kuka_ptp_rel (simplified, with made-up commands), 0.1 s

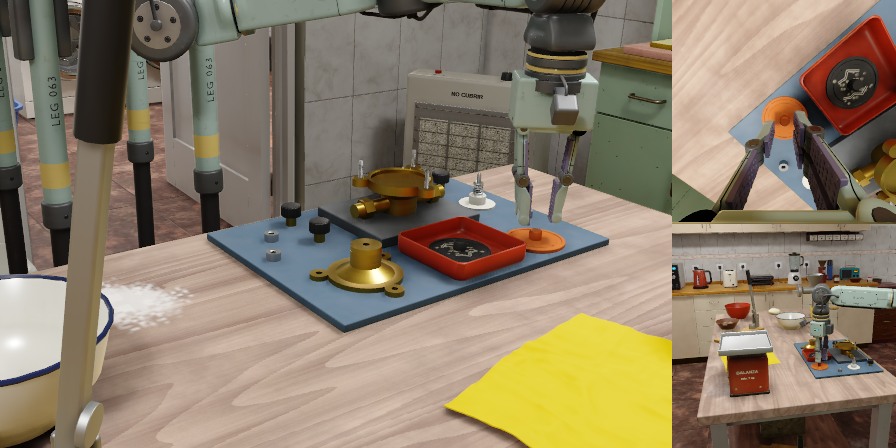R joints -49 101 90 73 79 93 21, 825 127 54, 0 -1 -100, -71 -70 0, 24. Torso joints 501. Camera 1341 -631 371, -70 61 -36, 65 76 2

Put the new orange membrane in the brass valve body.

PTP_REL {A1 -0.05, A2 -0.25, A3 0.16, A4 0.11, A5 0.18, A6 -0.23, A7 -0.02}
